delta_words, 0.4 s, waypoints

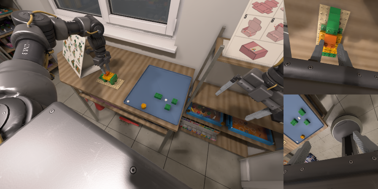R 325 338 218, -21 98 6, 64 18 -75, 110. L -247 522 615, 0 100 0, 44 0 90, 34. Camera 624, 0 79 61, 100 0 0

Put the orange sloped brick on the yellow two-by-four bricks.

R right 0 L up 3 close 25
